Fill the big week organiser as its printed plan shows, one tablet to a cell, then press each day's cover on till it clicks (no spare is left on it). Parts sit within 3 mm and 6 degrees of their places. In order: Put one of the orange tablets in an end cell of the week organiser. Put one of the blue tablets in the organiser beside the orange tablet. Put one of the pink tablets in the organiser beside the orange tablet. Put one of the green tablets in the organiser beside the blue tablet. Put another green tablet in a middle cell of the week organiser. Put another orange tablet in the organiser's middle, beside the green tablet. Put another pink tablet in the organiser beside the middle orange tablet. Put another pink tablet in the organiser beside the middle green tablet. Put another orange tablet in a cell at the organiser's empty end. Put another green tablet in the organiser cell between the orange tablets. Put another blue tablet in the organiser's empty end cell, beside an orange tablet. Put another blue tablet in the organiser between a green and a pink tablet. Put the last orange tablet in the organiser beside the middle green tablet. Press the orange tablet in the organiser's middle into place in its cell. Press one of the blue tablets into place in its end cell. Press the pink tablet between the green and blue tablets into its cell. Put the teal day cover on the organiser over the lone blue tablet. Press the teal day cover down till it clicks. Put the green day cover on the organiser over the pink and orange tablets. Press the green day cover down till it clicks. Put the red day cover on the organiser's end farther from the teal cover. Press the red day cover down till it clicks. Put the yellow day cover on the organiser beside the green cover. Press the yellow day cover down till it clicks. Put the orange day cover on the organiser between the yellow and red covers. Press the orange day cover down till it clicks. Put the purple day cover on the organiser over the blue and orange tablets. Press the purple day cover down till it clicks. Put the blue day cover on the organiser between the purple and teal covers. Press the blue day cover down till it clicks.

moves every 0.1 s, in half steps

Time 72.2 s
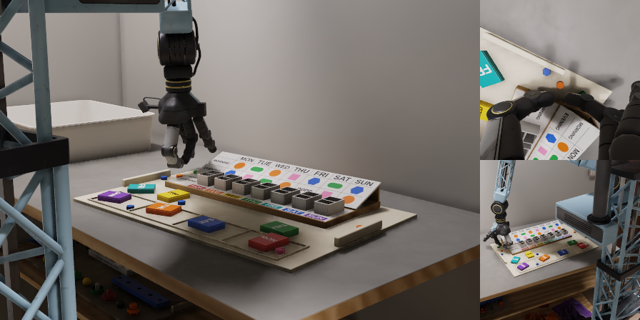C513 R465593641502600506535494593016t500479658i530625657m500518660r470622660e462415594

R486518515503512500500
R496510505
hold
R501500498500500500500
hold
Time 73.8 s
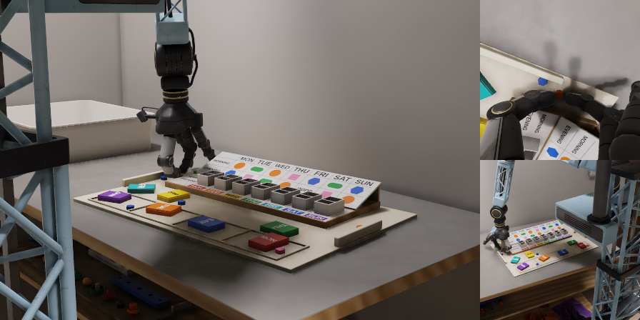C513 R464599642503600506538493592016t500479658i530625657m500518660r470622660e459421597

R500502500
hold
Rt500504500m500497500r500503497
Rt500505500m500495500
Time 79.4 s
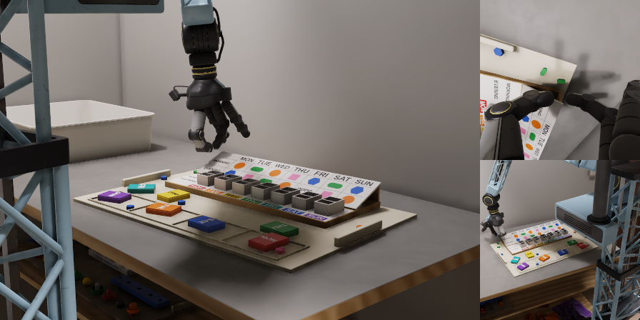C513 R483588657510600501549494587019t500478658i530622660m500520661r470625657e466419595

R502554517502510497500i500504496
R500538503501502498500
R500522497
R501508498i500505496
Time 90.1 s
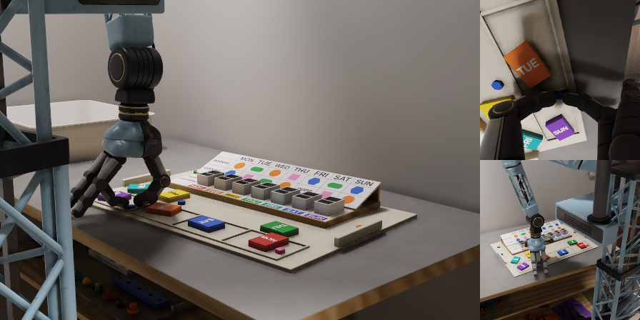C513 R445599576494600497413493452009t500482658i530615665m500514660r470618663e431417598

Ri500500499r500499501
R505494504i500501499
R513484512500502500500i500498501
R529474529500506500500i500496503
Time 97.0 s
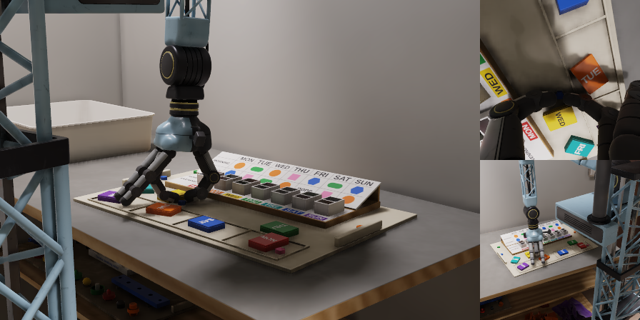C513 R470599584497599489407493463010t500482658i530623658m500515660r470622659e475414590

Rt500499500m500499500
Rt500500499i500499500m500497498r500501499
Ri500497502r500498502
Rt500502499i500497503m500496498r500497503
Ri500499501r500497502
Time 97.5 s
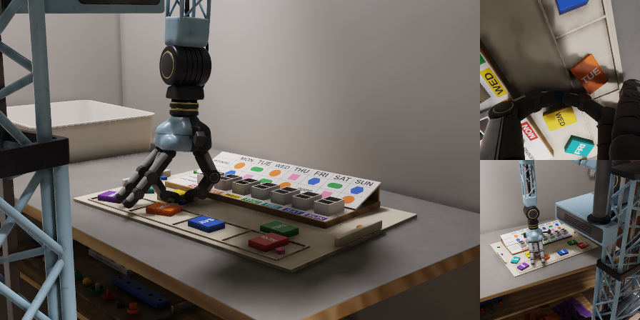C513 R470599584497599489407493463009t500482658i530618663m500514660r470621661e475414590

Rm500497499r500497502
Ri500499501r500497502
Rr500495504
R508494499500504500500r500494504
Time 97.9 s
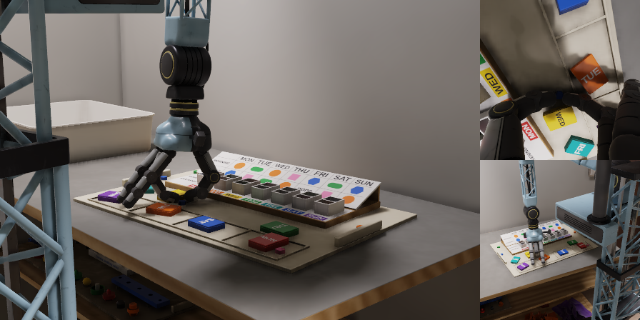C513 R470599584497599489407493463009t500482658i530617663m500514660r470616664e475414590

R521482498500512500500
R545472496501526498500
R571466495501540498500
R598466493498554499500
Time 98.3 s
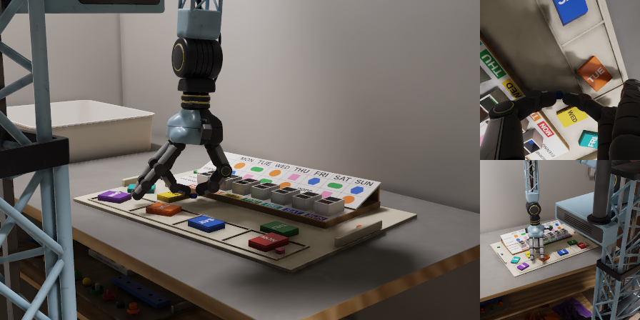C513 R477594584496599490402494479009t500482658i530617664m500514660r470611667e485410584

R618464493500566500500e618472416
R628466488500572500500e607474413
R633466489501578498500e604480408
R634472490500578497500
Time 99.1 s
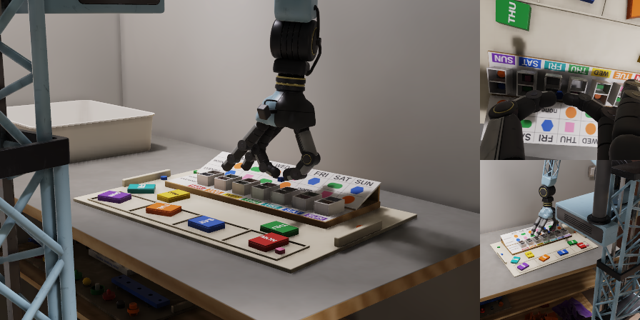C513 R522586581491599496423496563009t500482658i530617664m500514660r470611667e520405554

R522518497500514500500
R507512500
R500506500
hold
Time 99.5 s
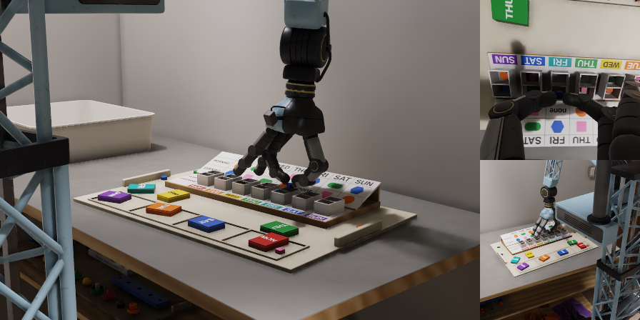C513 R525589581490599496427496568009t500482658i530617664m500514660r470611667e523408553

hold
hold
hold
hold
hold
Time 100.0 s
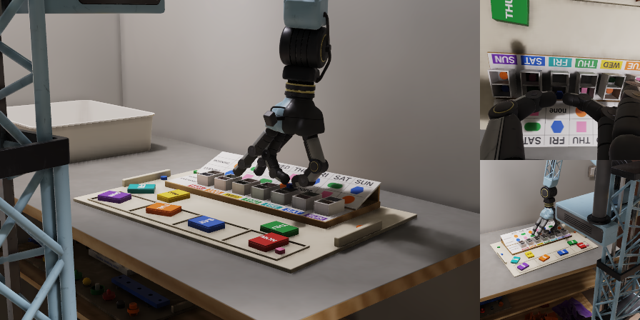C513 R525589581491599496427496568009t500482658i530617664m500514660r470611667e522408554

R498506499501504498500
R498512496501508498500
Rt500501500m500499500
R498504499t500499500m500501500
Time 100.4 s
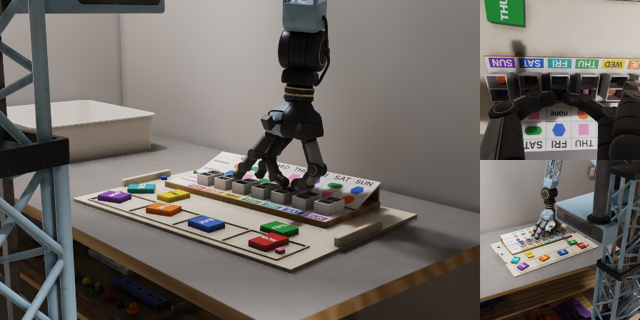C513 R525591580491600497429496571009t500482658i530617664m500514660r470611667e522409555

R500500500
Rt500498500m500502500
Rt500498500i500503497m500503500r500506496
Ri500505496r500509494
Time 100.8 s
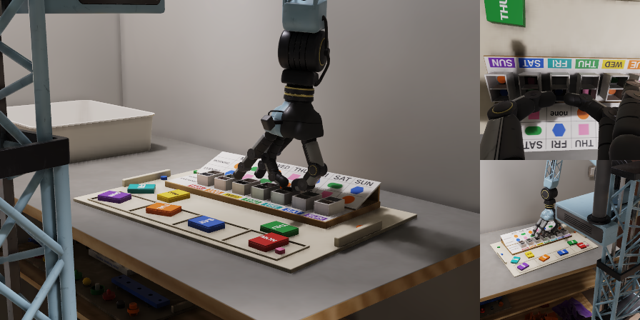C513 R525591580491600497429496571013t500480658i530618663m500517660r470614665e522409555

hold
Rr500504497
Ri500502498r500503497
Ri500502498r500503497
Rr500505496
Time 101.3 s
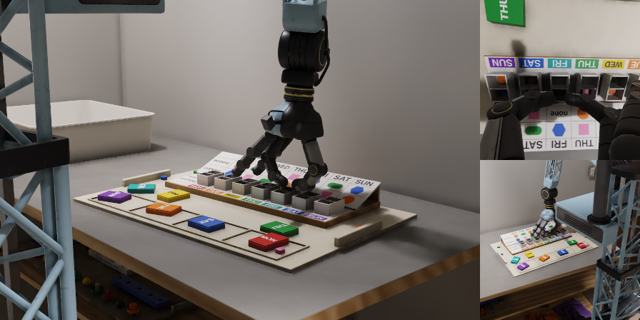C513 R525591580491600497429496571015t500480658i530623659m500518660r470619662e522409555

Ri500502498r500503497
Rr500505496
R501496498500504500500
R505488494500510500500
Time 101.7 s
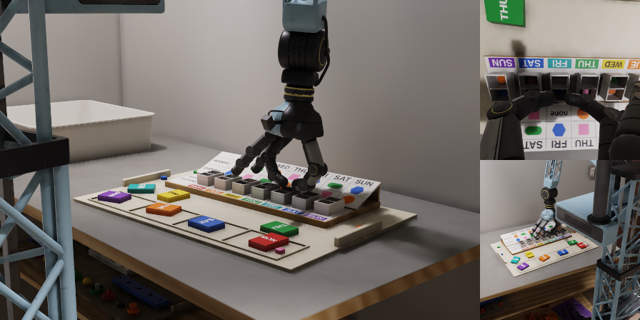C513 R525591580491600497429496571015t500480658i530624657m500518660r470623658e522409555

R512482484501520498500
R520480473504532495500
R529482462505548494500
R539484451506562492500
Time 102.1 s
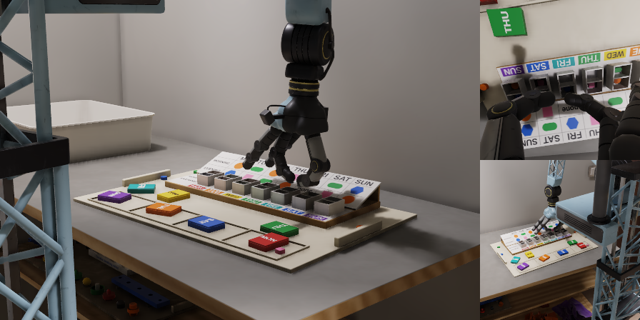C513 R528587576494600500446496584015t500480658i530624657m500518661r470625657e522405551

R547486440507574490500
R551488435506584489500
R553488432504590488500
R554492431501590486500
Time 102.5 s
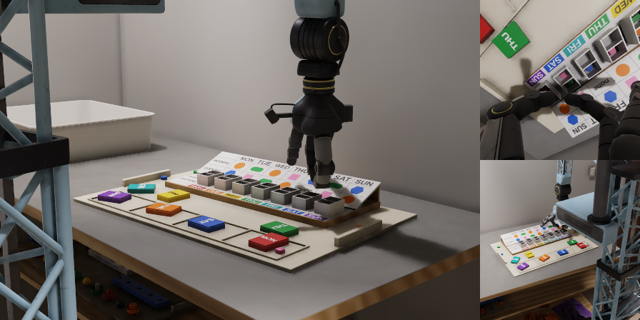C513 R538584564503600505500495600015t500480658i530625657m500518660r470625657e524401546

R554496431498590486500
R555504433496590485500
R551514438495584486500
R545528446494574488500
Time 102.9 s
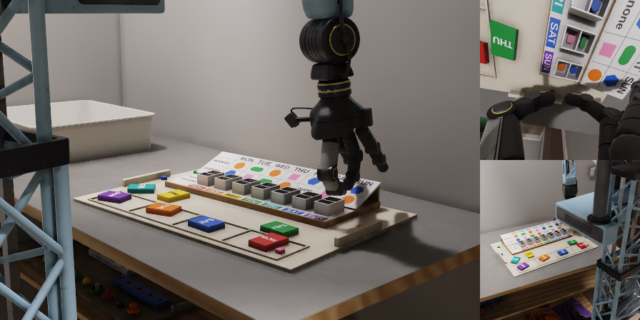C513 R548584551513599500552493585015t500480658i530625657m500518660r470625657e522402549

R534540458493558492500
R522546474495538496500
R510542487497518498500
R504528495
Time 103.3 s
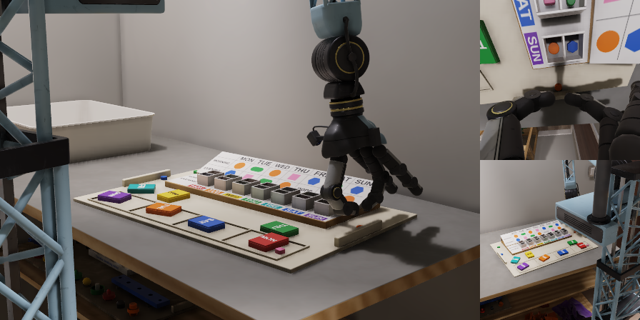C513 R555593543515598491579493561015t500480658i530625657m500518660r470625657e523411555

R500514500498500499500
hold
R500502500
hold
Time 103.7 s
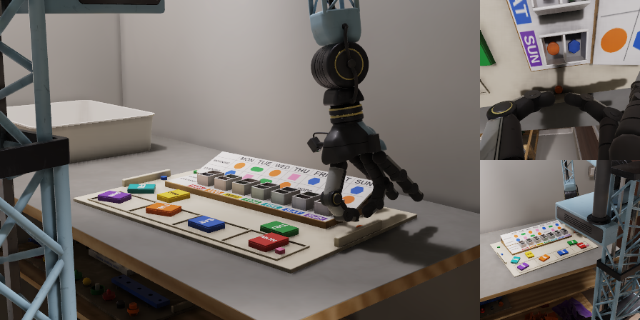C513 R555595543516598490579493560015t500480658i530625657m500518660r470625657e522413556

hold
hold
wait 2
R500510500
R499520502
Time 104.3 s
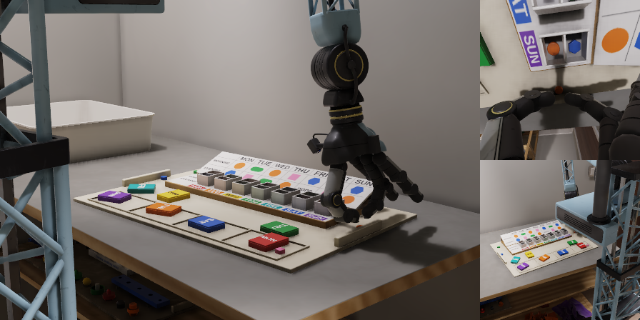C513 R555595543516598490579493561015t500480658i530625657m500518660r470625657e523413556

R499524502
R500516500
R498508499
hold
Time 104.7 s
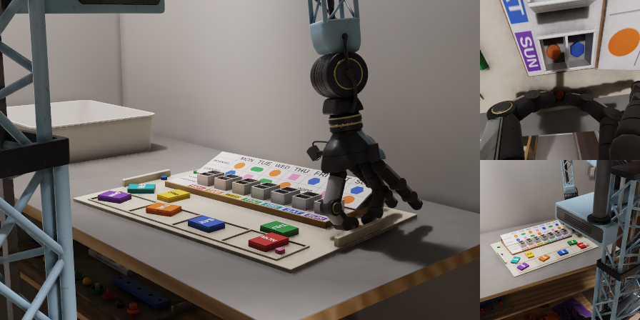C513 R555599543516598490579493561015t500480658i530625657m500518660r470625657e524417557

R500500500
Rt500504500m500496500
Rt500505500m500494500
Rt500505500
Rt500504500m500494500
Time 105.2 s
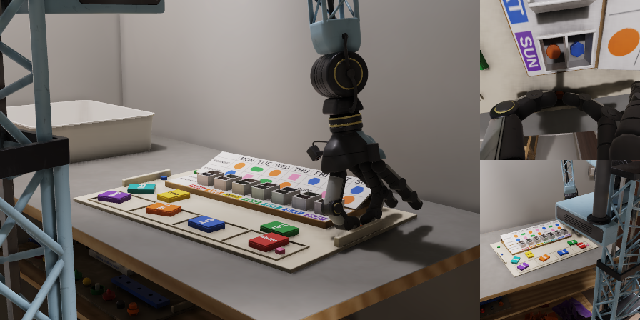C513 R555599543516598490579493561009t500483658i530625657m500514661r470625657e524417557

Rt500501499i500499501m500497498r500499501
Rt500501498i500494505m500496497r500495504
Ri500493506r500494505
Ri500492506r500493506
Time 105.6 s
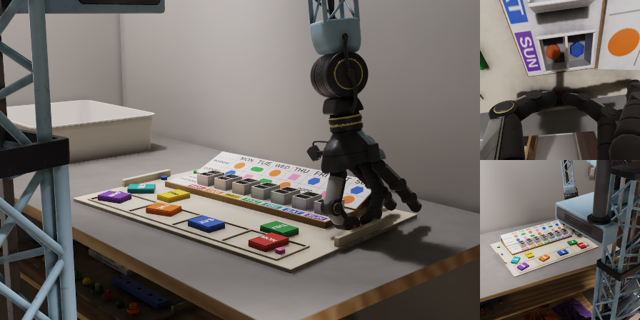C513 R555599543516598490579493561008t500482658i530619662m500514661r470620661e524417557

Ri500492506r500492506
hold
hold
R498484503500502500500i500497502r500497502
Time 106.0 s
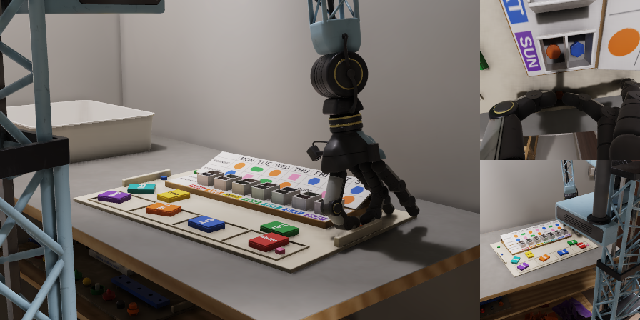C513 R555599543516598490579493561009t500482658i530612667m500514660r470613666e524417557

R492466507500506500500
R479446522500516500500
R460442537500530500500
R441450559500542500500
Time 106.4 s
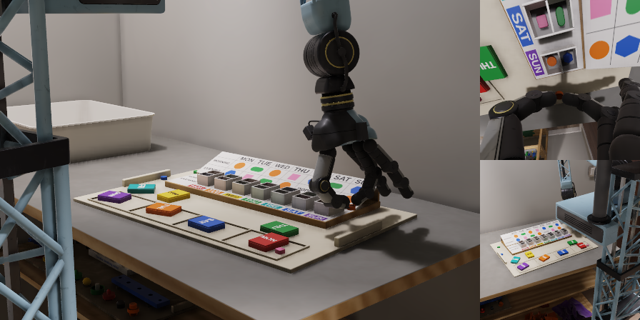C513 R549589548514598488587493548009t500482658i530611667m500514660r470611668e516409561

R431464569499550502500
R427478575499556502500
R425486577499558502500
R420494577499560502500
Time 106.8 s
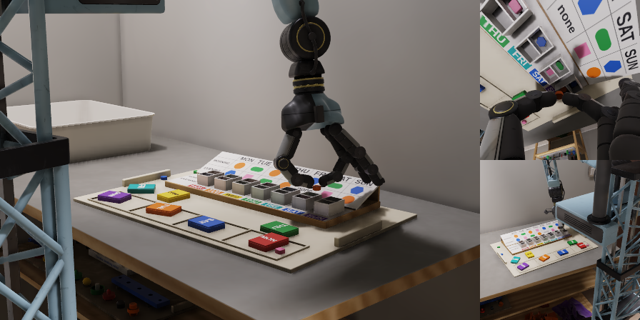C513 R537585561509598484598494516009t500482658i530611668m500514660r470611668e494406577

R417500581500562503500
R416506580500562503500
R423508577500558503500
R430512567500552503500
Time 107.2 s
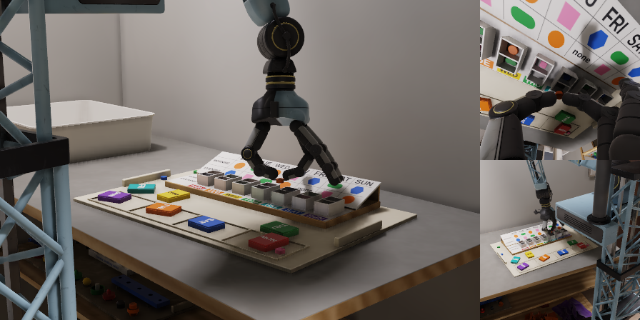C513 R520585577500598482596495474009t500482658i530611668m500514660r470611668e471411590

R446516552500540503500
R465518534500528500500
R483516520500516500500
R490512507
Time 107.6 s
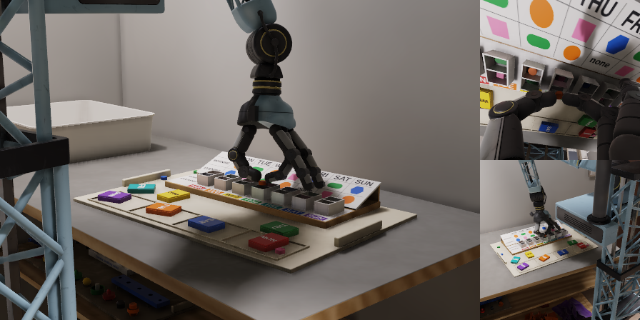C513 R512588585496598482588495454009t500482658i530611668m500514660r470611668e463416595

hold
R501502498502500501500
hold
R500500500
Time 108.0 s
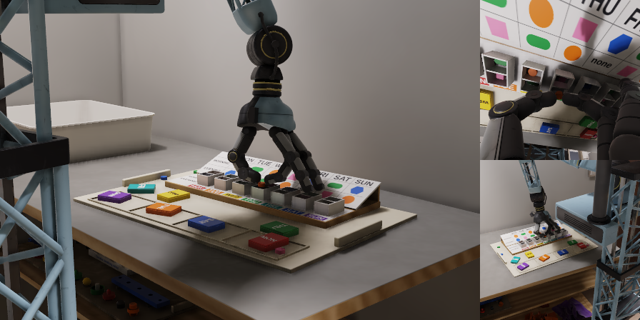C513 R511589585495598483588496453009t500482658i530611668m500514660r470611668e464417595

hold
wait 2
R500504500
R499510502m500498499
Rt500501500m500499500
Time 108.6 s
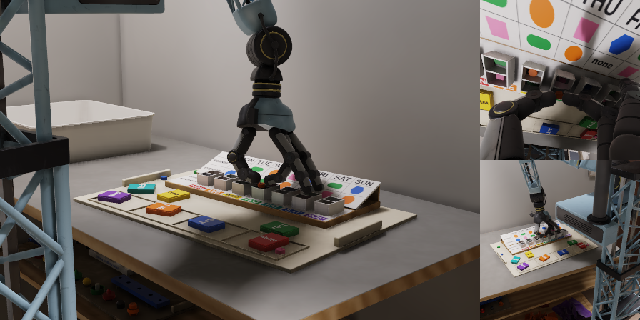C513 R511590585495598483588496453009t500482658i530611668m500514660r470611668e464417595

Rt500499500m500501500
hold
Rt500498500m500501500
Rt500498500i500502498m500503500r500502498
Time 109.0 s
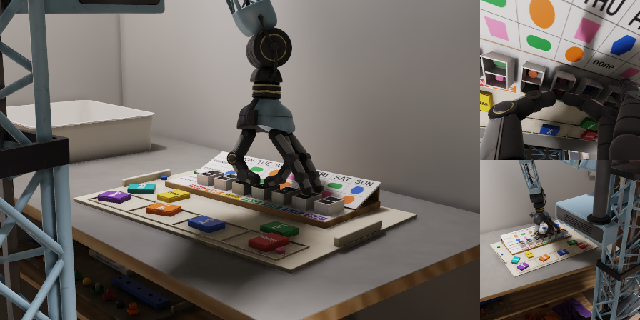C513 R511590586495598483588496453010t500481658i530611668m500515661r470611668e464418595

hold
Rt500498500
hold
Ri500501500r500501500
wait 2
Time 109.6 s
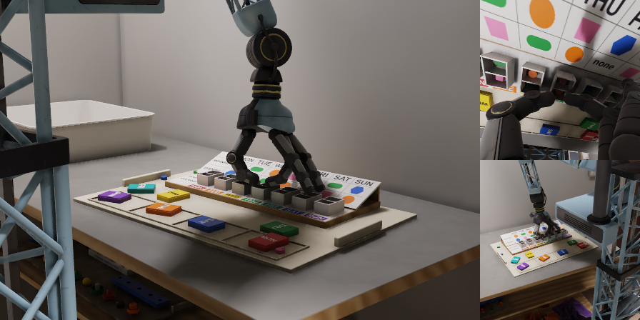C513 R511590586495598483588496453015t500479658i530614666m500517661r470614666e464418595

R500488500t500497500i500505496m500504499r500505496
R498474503t500493500i500508494m500507499r500508494
R490460513504504501500t500490501i500509493m500510500r500508493
R479456524507508500500t500488502i500506495m500511500r500506495
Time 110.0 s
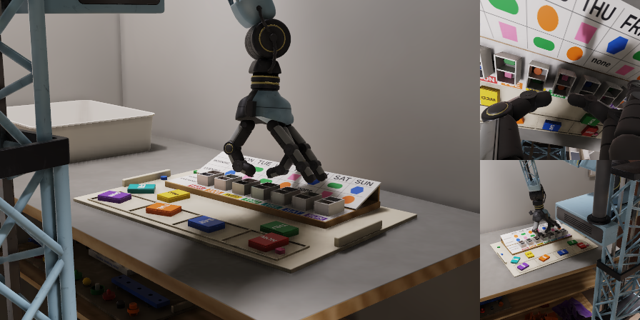C513 R510585587495599485587497451030t500472658i530622659m500525660r470621660e463414594

R463464547513514502500t500489501m500511500
R447478568518520503500t500489506i500502498m500511505
R438492576520526503500t500488511m500511511
R439500575520526503500t500488515m500510514
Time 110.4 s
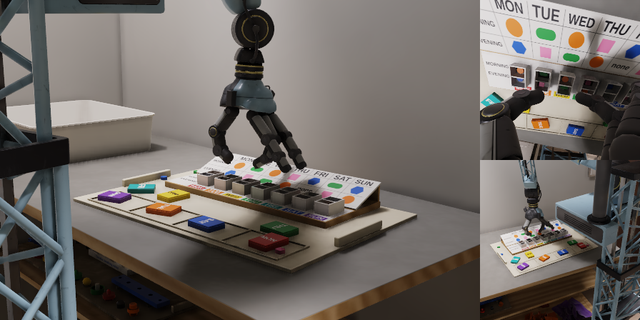C513 R499581600493600497579504439059t500458666i530624657m500540668r470624657e462406590

R449502562519520502500t500488512m500510512e518482486
R463502547514514501500t500489507m500510507
R476504529510510500500t500489502m500511503
R487504518t500489500m500511501
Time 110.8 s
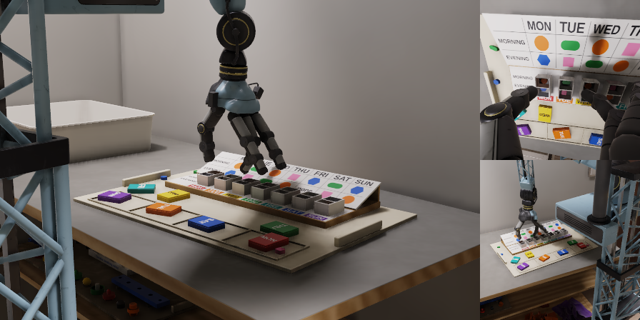C513 R493582609493600506574509433083t500445677i530624657m500551678r470624657e464403589

Rt500489499m500511500
R500500503502500501500t500490499m500511500
Rt500490499m500511500
Rt500492500m500509500
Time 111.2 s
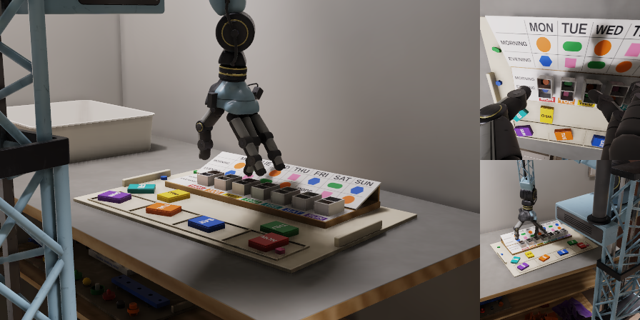C513 R492582610492599507573511432113t500431676i530624657m500567678r470624657e465403588

hold
hold
Rt500499500
hold
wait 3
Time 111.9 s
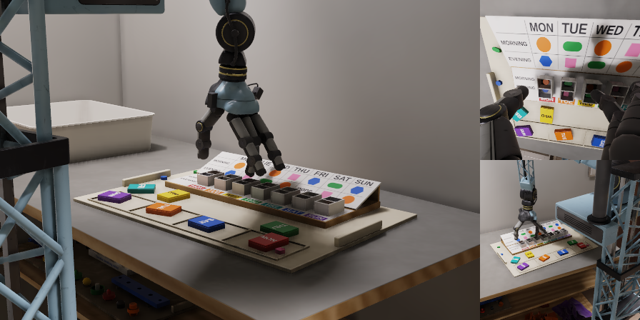C513 R492582610492599507573511432119t500428676i530624657m500570678r470624657e465403588

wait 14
R499510504500502500500
R498520509
R498526509
R499522502
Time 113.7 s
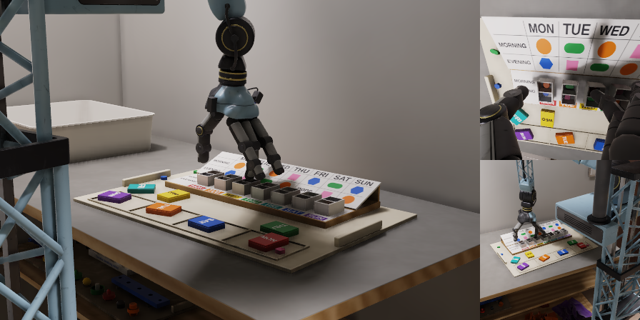C513 R492585611492599507572511432119t500428676i530624657m500570678r470624657e466406589

R500518497
R500512497
R500508500
hold
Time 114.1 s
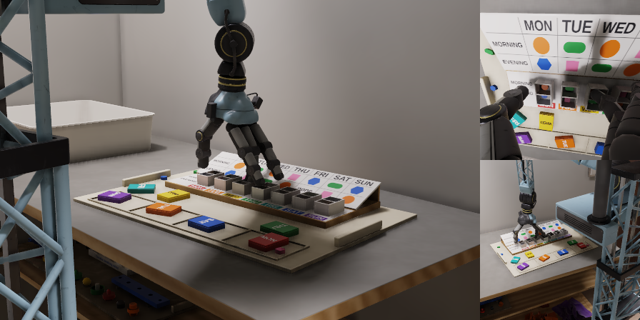C513 R492588611493599507572510432120t500428676i530624657m500571678r470624657e467408590

R502504501
R504504501
R504504501
R503504502
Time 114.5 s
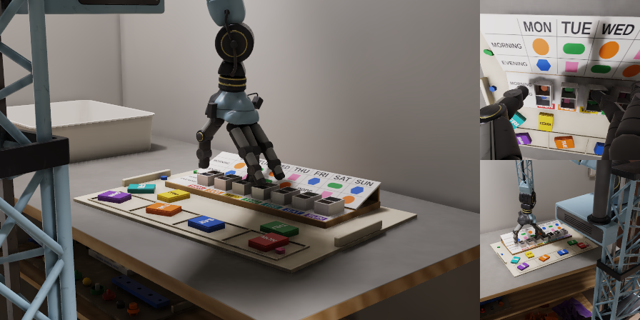C513 R492588611493600507572510432120t500428676i530624657m500571678r470624657e466408590

Rm500499501
R502502501
R500498500
R500494500
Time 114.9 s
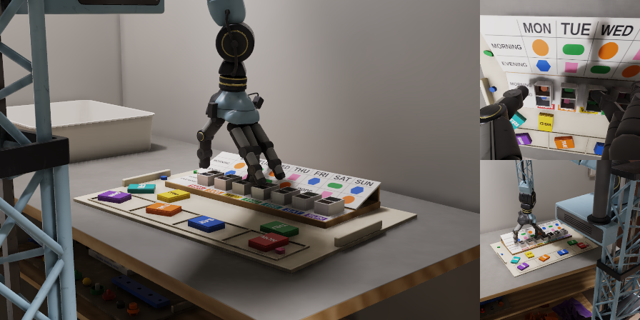C513 R493588611493600507572510432120t500428676i530624657m500571678r470624657e466408590

R498486499
R498478496
R496474495
R496476492
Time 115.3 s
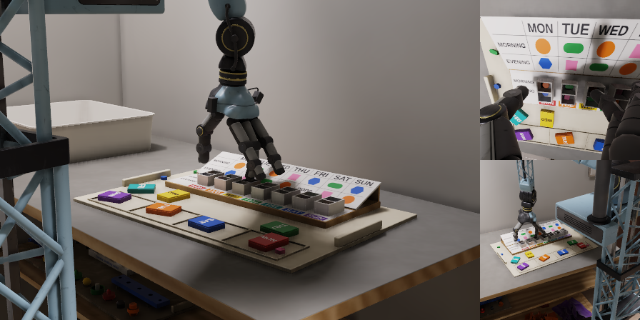C513 R492584611492599507572511432120t500428676i530624657m500570678r470624657e466405589

R498484493
hold
hold
hold
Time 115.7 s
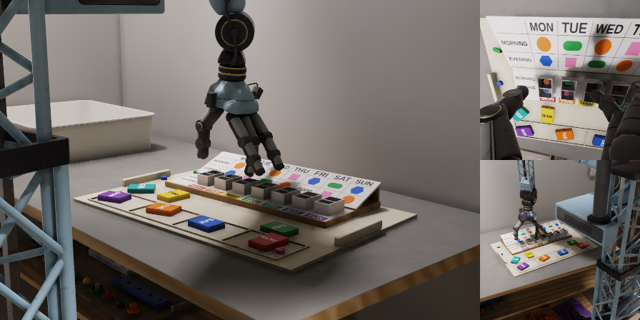C513 R492582610492599507572511432120t500428676i530624657m500570678r470624657e466403588

hold
R487494508
R474490515
R448490529
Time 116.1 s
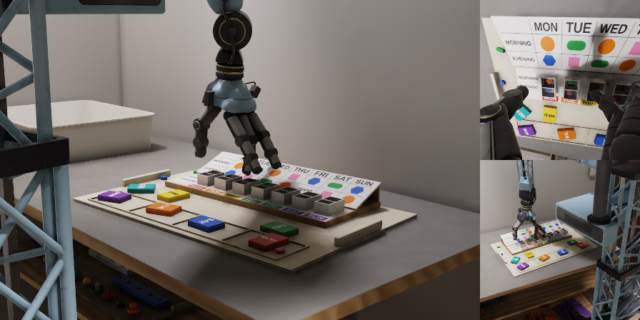C513 R490581612492599507572511432120t500428676i530624657m500570678r470624657e463402588

R433496537
R422502544e427506518
R423504543e424510518
R435506537
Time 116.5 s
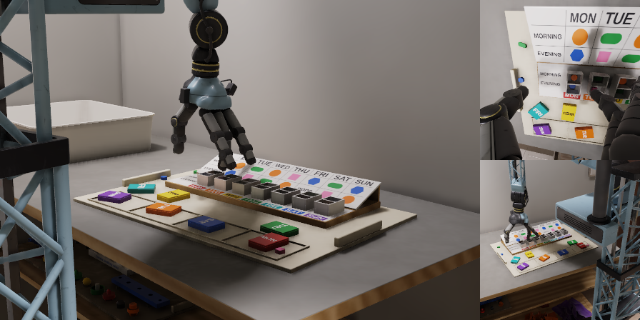C513 R475581619492599507572511432120t500428676i530624657m500570678r470624657e449403591

R452504527
R472506517
R486504509
R493504502
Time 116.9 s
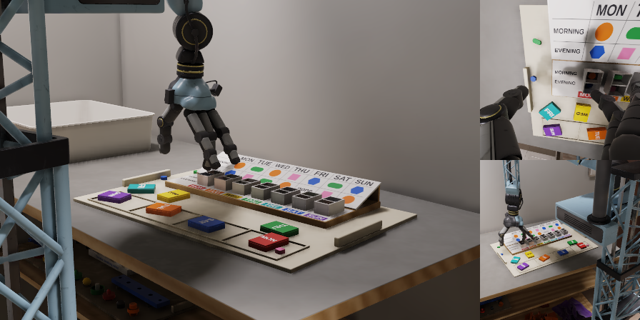C513 R469582624492599507572510432120t500428676i530624657m500570678r470624657e443404593

R497500500
hold
hold
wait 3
R499510504500498500500
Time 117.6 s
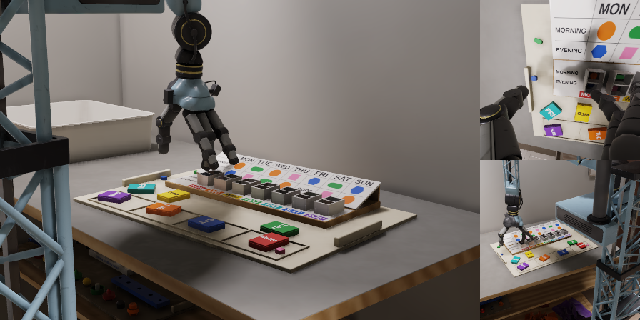C513 R468582624492599507572511432120t500428676i530624657m500570678r470624657e443404593

R500520510
R501526508
R501522506
R502516501
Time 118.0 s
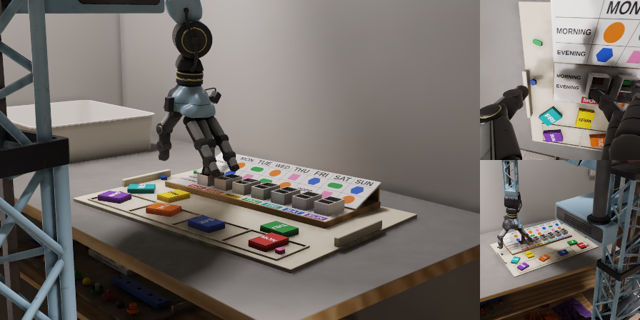C513 R468587625492599507573511433120t500428676i530624657m500570678r470624657e444408595

R502514501
hold
Rm500501500r500500499
R500504500498500506500
